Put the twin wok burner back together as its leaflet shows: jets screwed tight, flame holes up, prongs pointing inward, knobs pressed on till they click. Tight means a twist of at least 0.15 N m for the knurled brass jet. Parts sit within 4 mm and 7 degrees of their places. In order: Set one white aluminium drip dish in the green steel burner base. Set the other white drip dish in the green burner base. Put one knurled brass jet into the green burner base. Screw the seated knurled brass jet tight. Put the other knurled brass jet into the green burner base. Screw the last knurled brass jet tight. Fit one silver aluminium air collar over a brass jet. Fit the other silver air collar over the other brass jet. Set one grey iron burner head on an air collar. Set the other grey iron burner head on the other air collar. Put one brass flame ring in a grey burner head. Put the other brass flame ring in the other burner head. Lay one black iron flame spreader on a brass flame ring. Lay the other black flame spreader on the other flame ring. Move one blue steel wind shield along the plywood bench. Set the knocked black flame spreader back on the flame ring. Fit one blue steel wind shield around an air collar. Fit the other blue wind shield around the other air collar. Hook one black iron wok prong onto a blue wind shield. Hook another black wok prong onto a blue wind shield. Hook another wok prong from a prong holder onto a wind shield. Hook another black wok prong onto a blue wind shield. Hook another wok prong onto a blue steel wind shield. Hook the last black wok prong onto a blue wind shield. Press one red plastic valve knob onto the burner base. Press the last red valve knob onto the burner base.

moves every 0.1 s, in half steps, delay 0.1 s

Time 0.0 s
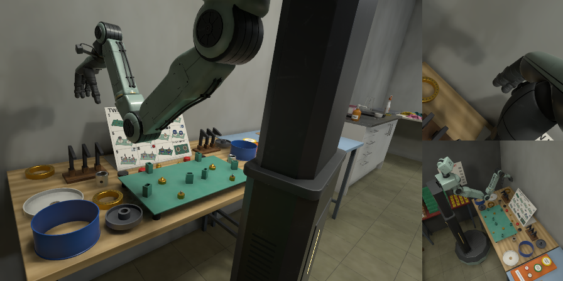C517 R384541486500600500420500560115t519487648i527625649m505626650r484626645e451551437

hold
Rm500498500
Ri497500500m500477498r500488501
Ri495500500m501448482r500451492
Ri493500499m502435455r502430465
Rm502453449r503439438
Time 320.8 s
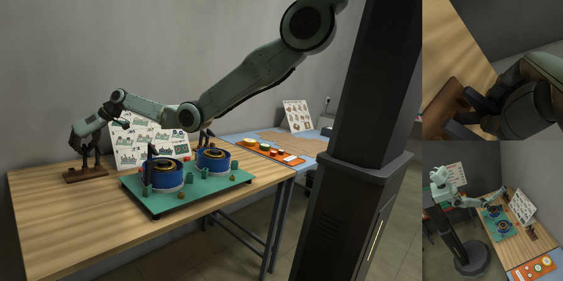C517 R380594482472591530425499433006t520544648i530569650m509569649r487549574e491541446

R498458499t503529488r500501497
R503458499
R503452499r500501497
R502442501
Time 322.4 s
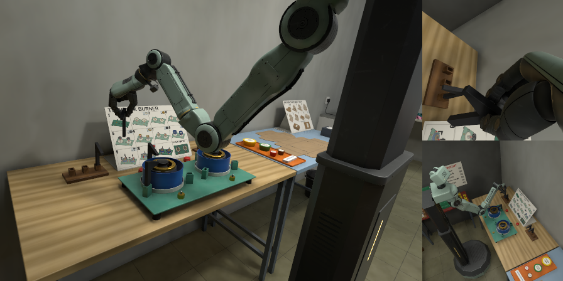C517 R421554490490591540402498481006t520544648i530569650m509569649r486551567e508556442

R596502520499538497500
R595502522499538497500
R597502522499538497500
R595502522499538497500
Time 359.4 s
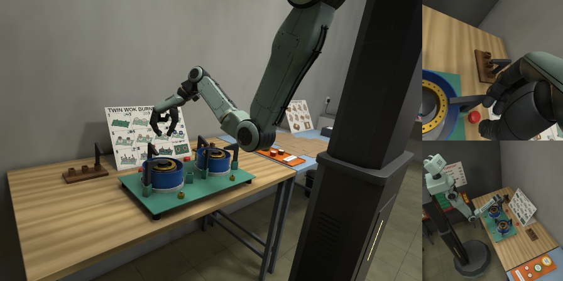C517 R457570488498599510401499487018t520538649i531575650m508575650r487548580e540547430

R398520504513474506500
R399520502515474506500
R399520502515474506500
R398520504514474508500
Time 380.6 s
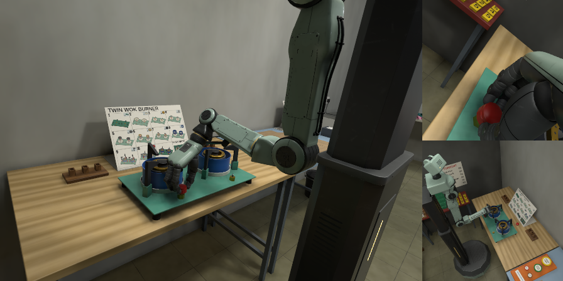C517 R486605441500600499425500434027t519533648i531579649m507580650r487552568e563551403

hold
R500506500t502527491i498486496m500484494
R500512500t503538485i497481494m500479491
R500514500t504540484i497480493m500478490
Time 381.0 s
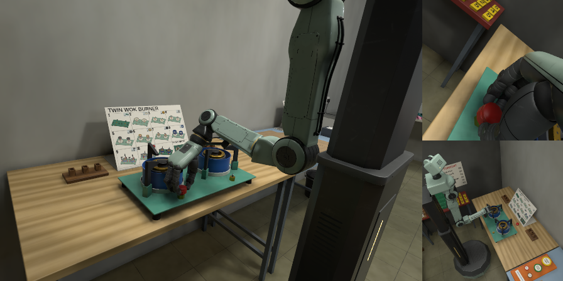C517 R486606441500600499425500434027t519533648i531578649m507580650r487552568e563551403

R502516501t504541484i497480493m500477490
R502518501t504541483
R502524501
R502524501t506542482m498479491
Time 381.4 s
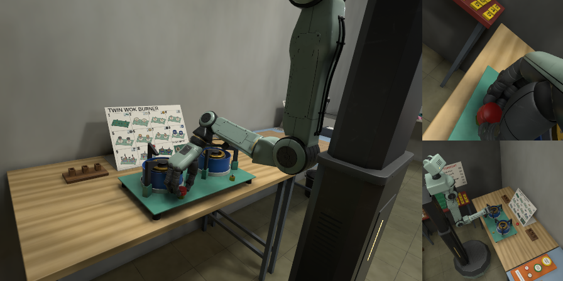C517 R486607441499600500425499433026t519534648i530578649m509580649r487552568e563550403

hold
hold
R500512500
R500502500
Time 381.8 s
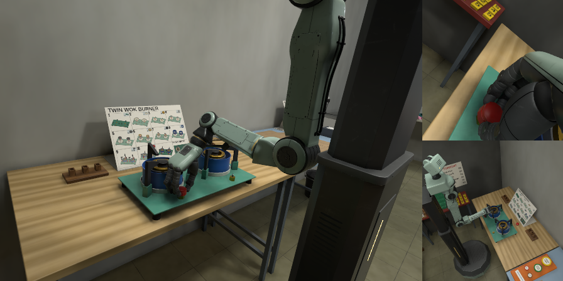C517 R486607441499600500425499433026t519534648i530578649m507580649r487552568e563551403

R499496502
R501492503
hold
hold
Rt504532488i499485495m500483494
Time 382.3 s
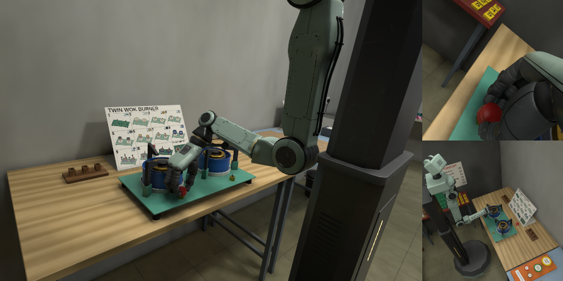C517 R486607441500600499426500433026t519534648i530578649m507580649r487552568e563551403

Rt501511497i500495498m500494498
Rt500499500i499500500m500500499
R500494500i499501500m500501500
R500494500t500499500
Ri500500499m500500499
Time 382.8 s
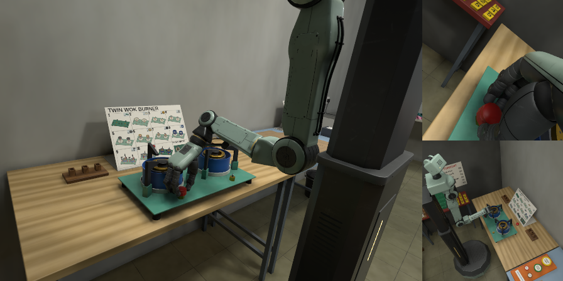C517 R486606441500600499425500433031t519532648i530581650m507582650r487552568e563551403

Rt500498500i500502500m500502500
Rt500492500i500506500m500506500r500499503
Rt500488500i500512500m501511500r500499506
Rt500491500i500510500m501508500r500499506
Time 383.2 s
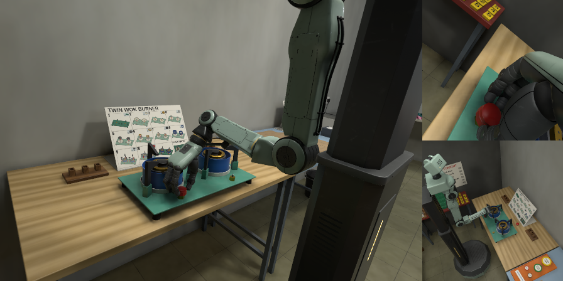C517 R486606441500600499425500434039t519527648i530585650m507586650r487551569e563551403

Ri500504500m501504500r500499506
Rm500499500r500498505
R500496500t501500500m500499500r500498505
R499472502
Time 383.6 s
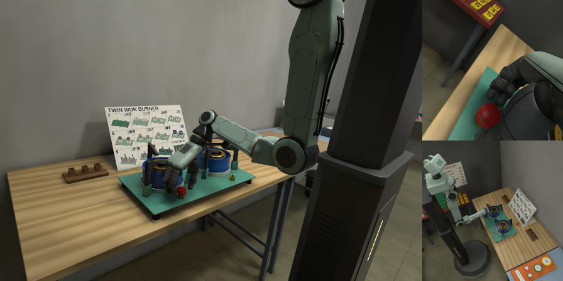C517 R486606441500600499425500434052t519520648i530591650m508592650r487549577e563551403

R499442506500504500500
R500420515500514500500
R499412528500522500500
R499422539500528500500
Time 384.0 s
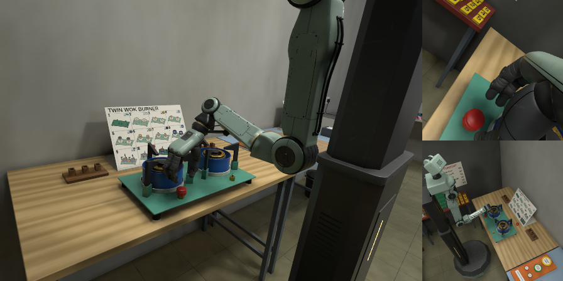C517 R486592444500600500421500439052t520521648i530591650m508592650r487548579e563551403

R498438545498534499500
R498454549498536499500
R498466549501536498500
R497476547501536498500
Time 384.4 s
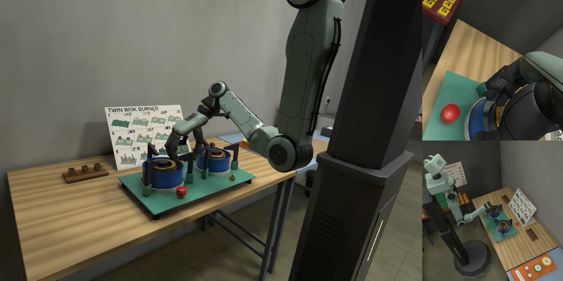C517 R485579454500600499408499461052t520521648i530591650m508592650r487548579e560551406

R497482547500536500500
R497486547502536501500
R498490549503536499500
R499494548502536501500
